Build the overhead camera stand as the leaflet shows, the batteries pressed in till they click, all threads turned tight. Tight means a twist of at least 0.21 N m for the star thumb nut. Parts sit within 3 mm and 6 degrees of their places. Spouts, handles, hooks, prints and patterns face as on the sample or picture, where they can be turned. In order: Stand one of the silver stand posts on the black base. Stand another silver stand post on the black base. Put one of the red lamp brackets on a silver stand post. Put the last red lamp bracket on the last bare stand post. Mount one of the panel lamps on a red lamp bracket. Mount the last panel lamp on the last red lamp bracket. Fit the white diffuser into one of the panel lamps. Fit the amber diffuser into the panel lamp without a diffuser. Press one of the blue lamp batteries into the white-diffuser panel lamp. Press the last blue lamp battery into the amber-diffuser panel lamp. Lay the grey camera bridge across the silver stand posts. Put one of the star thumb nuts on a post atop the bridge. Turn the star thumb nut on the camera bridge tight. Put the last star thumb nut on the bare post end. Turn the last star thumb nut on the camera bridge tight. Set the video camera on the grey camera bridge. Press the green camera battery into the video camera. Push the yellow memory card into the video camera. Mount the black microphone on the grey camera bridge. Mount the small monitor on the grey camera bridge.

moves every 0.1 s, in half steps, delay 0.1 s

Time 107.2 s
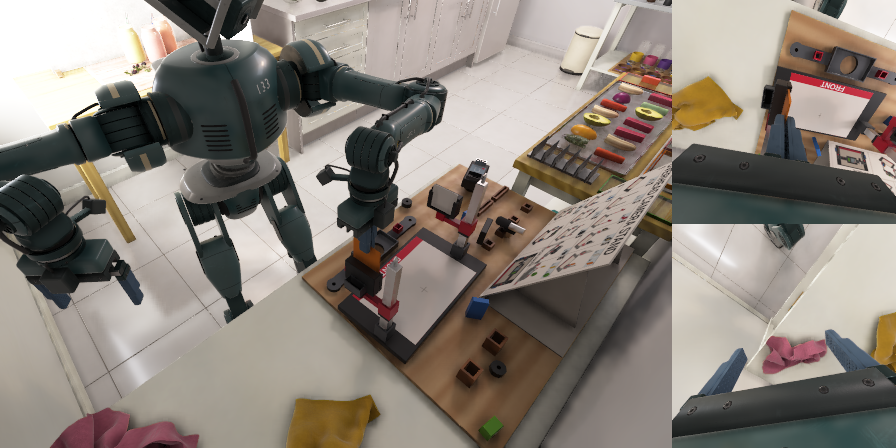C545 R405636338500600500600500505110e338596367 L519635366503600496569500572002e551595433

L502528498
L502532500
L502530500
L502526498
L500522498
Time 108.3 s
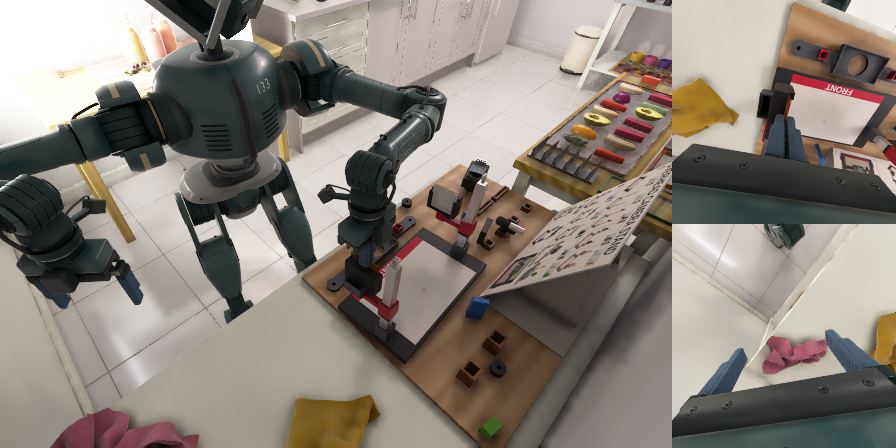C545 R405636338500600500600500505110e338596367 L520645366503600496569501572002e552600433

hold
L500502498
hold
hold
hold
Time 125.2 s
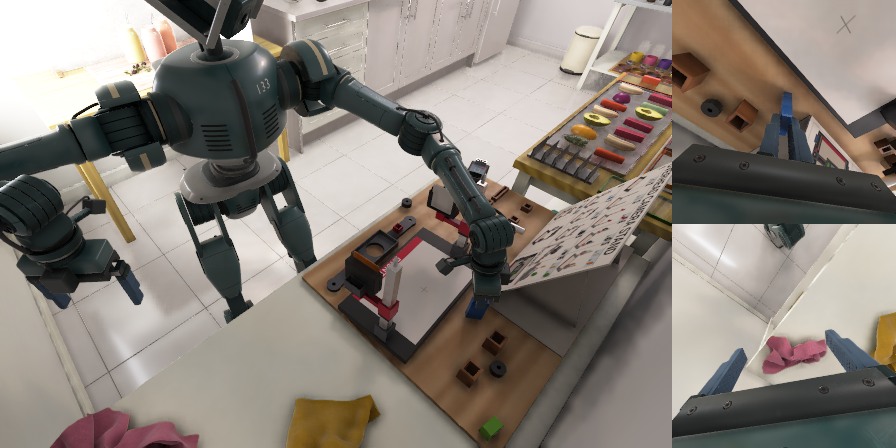C545 R405636338500600500600500505110e338596367 L585678363517598496521501598013e553615436

L500452500
L494438501500502500500
L473426503500508500500
L451416504500514500500e519458523
L435412504500520498500e517454522
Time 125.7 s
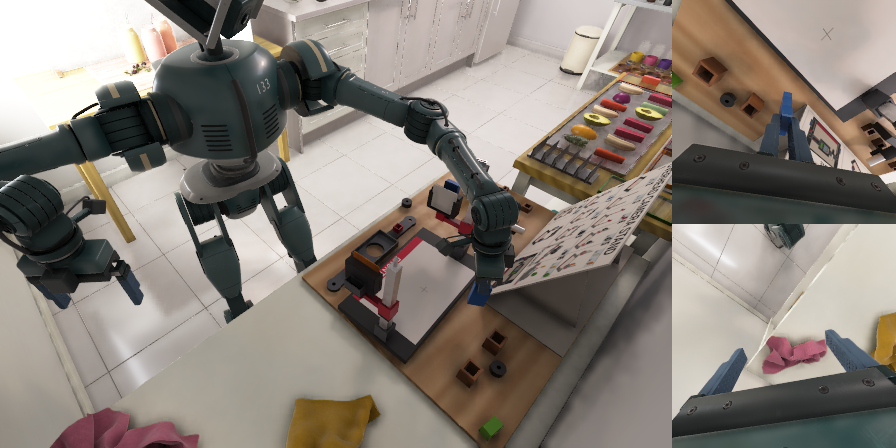C545 R405636338500600500600500505110e338596367 L581662363517598494525501597013e555609439

L429408507502522498500
L425408506502522500500
L423406504500522500500
L425410506500522498500
L423410506502522498500
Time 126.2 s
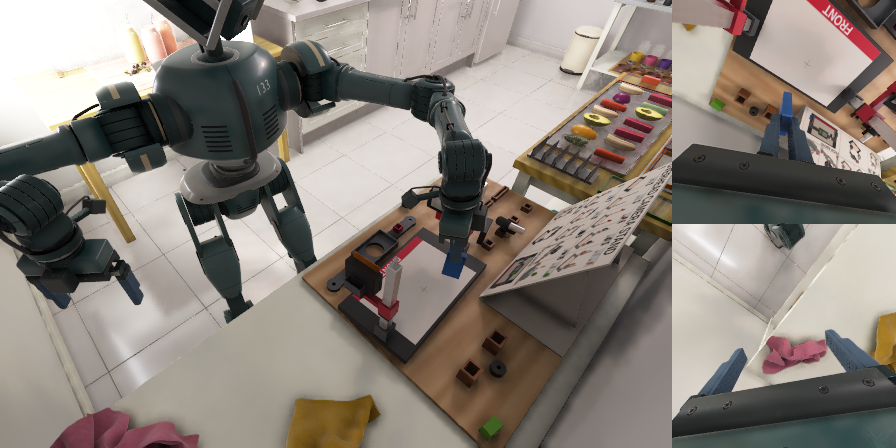C545 R405636338500600500600500505110e338596367 L561637365517598491544500590013e558598443

L417418501502522498500e486458486
L409428498500522500500e481460477
L400452493500520498500e475456477
L393478486500520498500e468460468
L396508480500516498500
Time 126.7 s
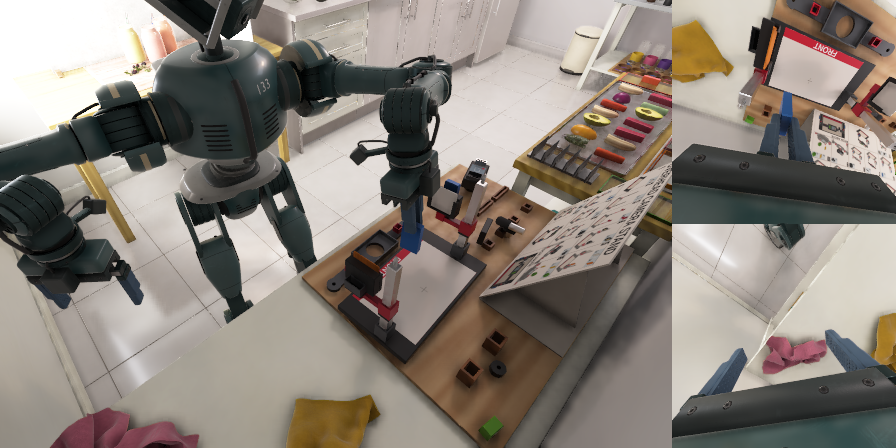C545 R405636338500600500600500505110e338596367 L536618365517598488561499579013e554587438

L402532477500512500500
L422540480500510500500
L442536484500508500500
L467528492
L484522496
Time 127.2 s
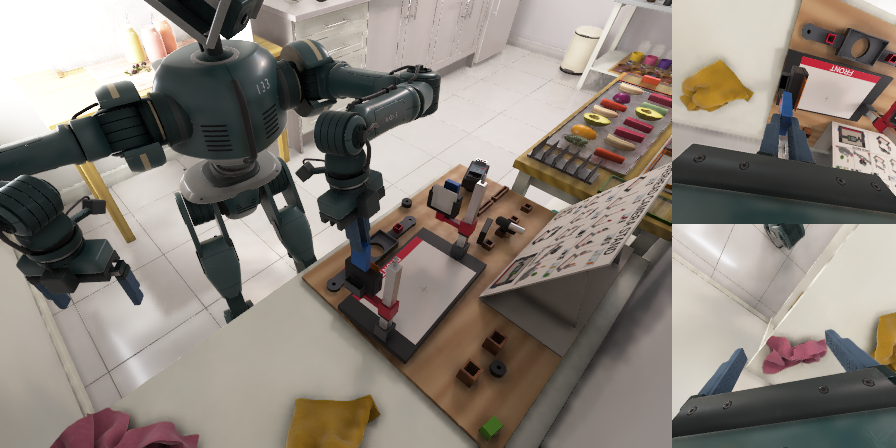C545 R405636338500600500600500505110e338596367 L514627359517598487569498572013e545588428

L496512499
hold
hold
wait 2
L502502502500502502500
L502506502498502504500
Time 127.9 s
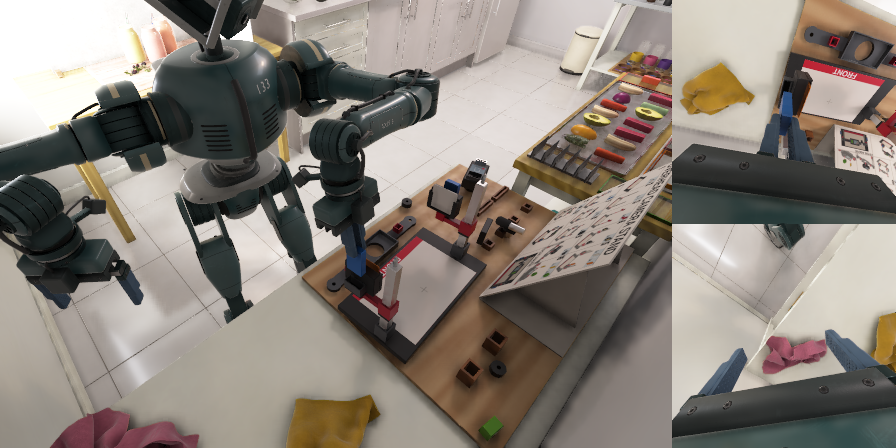C545 R405636338500600500600500505110e338596367 L514628359517598487569498572013e545589427

L502508502
L502510502500500502500
L502518502
L500524500
L500530500e504508502
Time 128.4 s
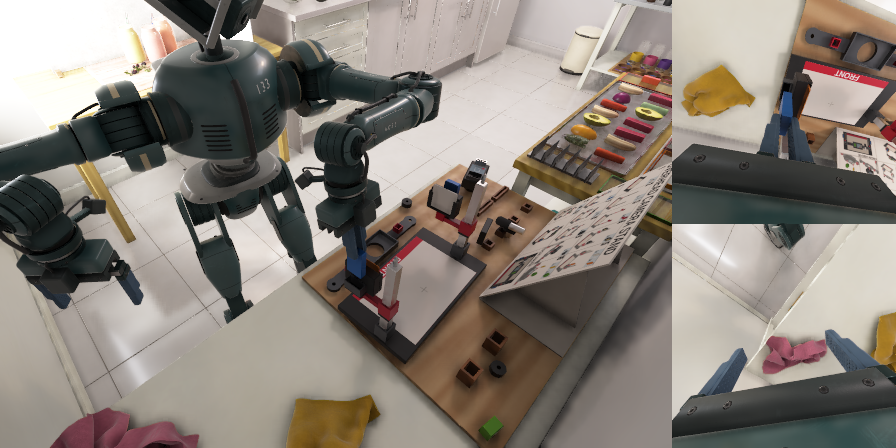C545 R405636338500600500600500505110e338596367 L514631360515598486570500572013e547591429

L500532500
L502528500
L500522498
L500520498
L500520500
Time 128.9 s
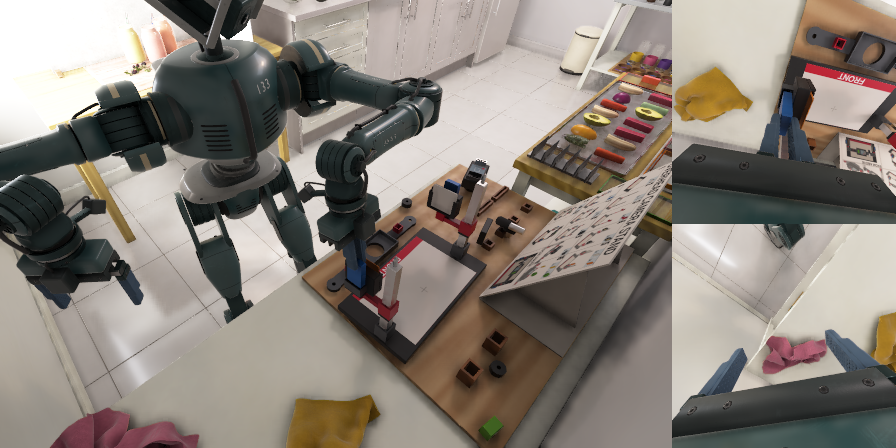C545 R405636338500600500600500505110e338596367 L514639360515598486570500572013e548594429

L502518500
L502516500
L502514500
hold
hold
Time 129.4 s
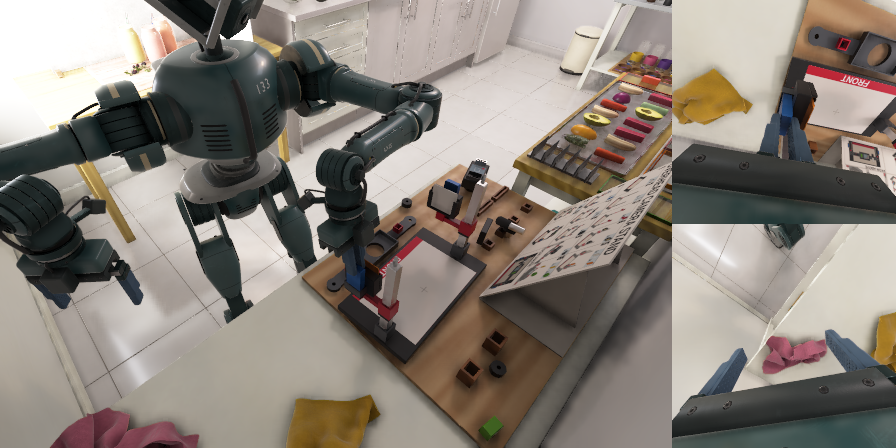C545 R405636338500600500600500505110e338596367 L514643360514598485570500572013e548596429

L504512501502500498500
L506520501504500497500
L508526503507500495500
L510528503507500495500
L510526503
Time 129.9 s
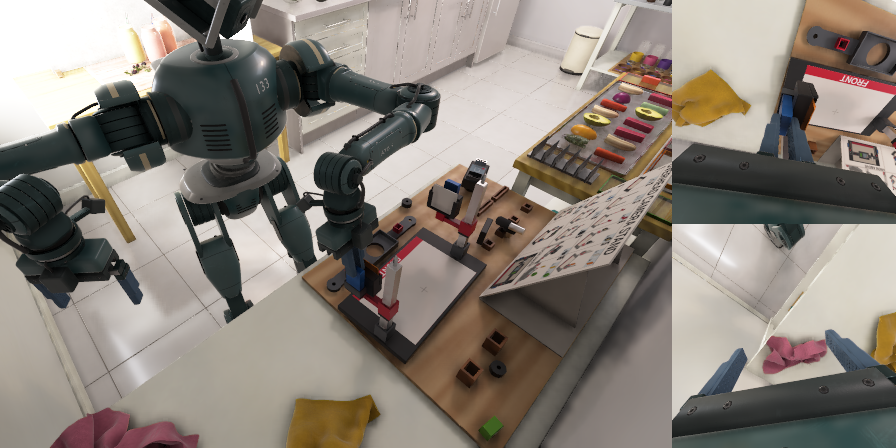C545 R405636338500600500600500505110e338596367 L514644360516598487570498571013e547596428

hold
hold
L508512501502500500500
L506506501500500502500
L504502501498498502500
L502498500498498502500
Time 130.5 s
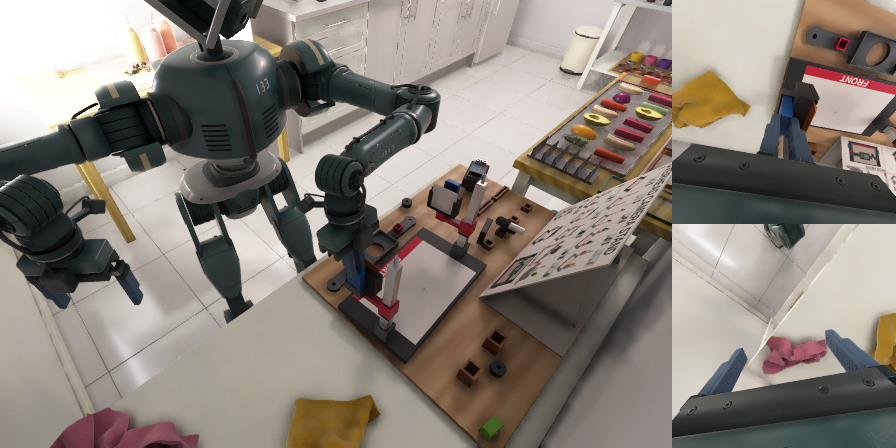C545 R405636338500600500600500505110e338596367 L514645360515598487570499571013e547597428

L500494498498500500500
L500494498
L500494500
hold
hold
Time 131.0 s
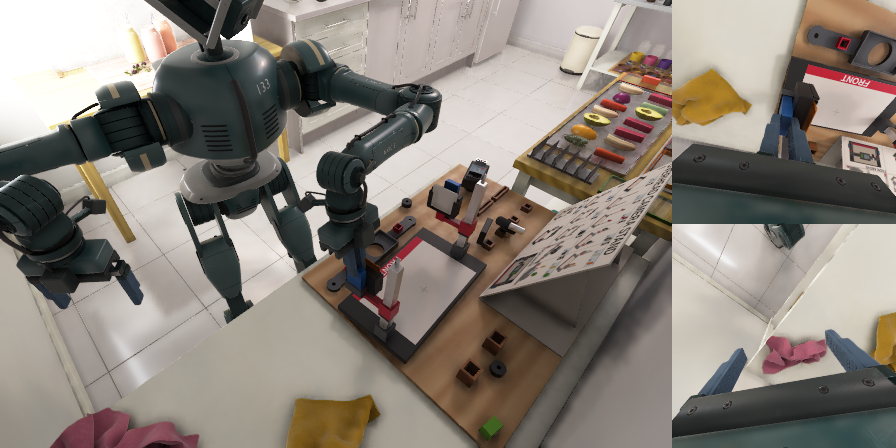C545 R405636338500600500600500505110e338596367 L515644360515598486570500571013e548597429

hold
L500502500
L500504500
L500506500
L500506500
hold
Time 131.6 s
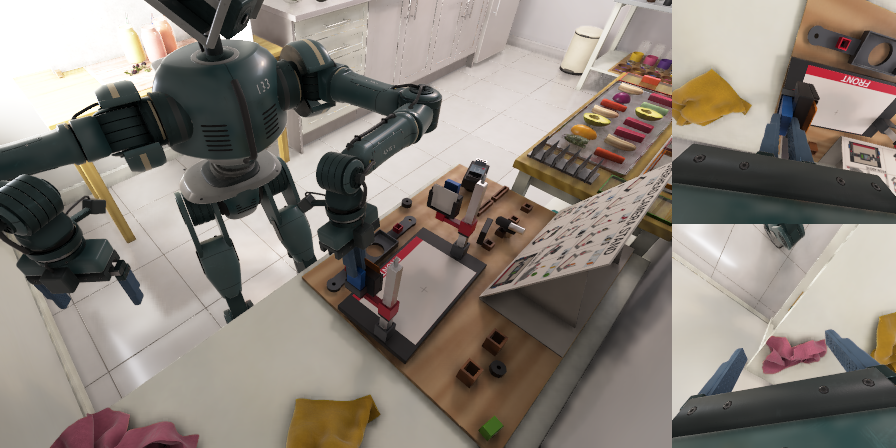C545 R405636338500600500600500505110e338596367 L514644360515598486570500572013e548597429

hold
L502504498500500500514
hold
hold
hold
L502504500
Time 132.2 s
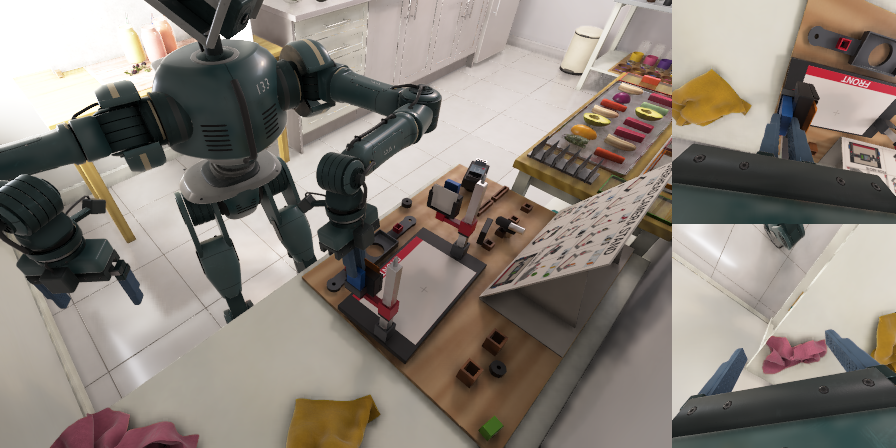C545 R405636338500600500600500505110e338596367 L514644360514598486570500572013e548597429

hold
hold
hold
hold
hold
L498486502500500500540
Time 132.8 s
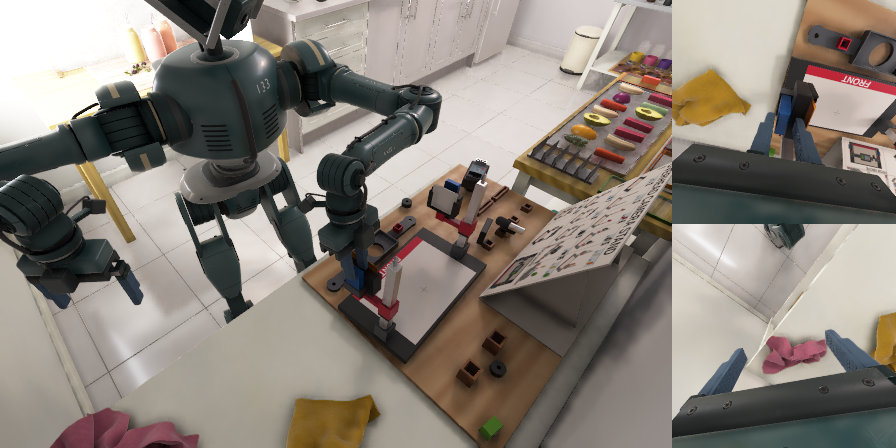C545 R405636338500600500600500505110e338596367 L515645360515598486570500572027e548597429

L496470503500500500540
L491454507500500500540e498472502
L493446511500504502536e501470506
L501456524502516502500e514478520
L511476542504532502500
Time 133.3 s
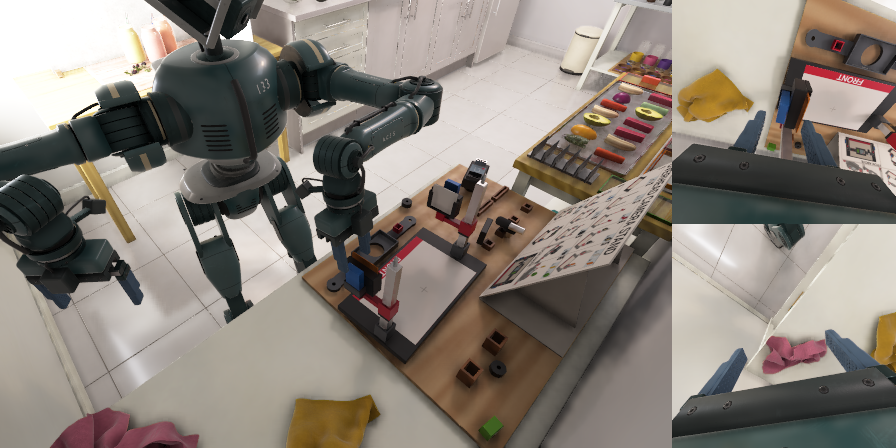C545 R405636338500600500600500505110e338596367 L513634362513598485572501570060e549591431

L522504561504548502500
L531530575504562502500
L534556583503570504500
L535570587501572504500
L535578587499572504500
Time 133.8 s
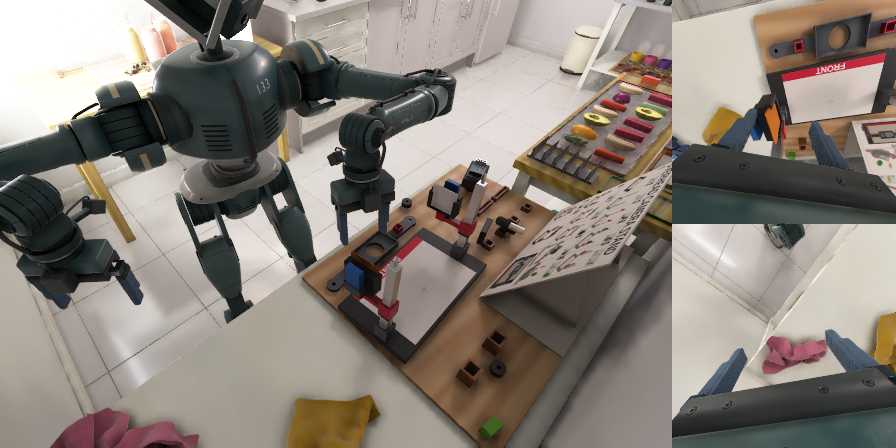C545 R405636338500600500600500505110e338596367 L520641381502599483597502523073e563600453

L533580585498572502500
L532582583496572501500e522530614
L532582583494570501500
L532580581492568503500
L530576577492564503500
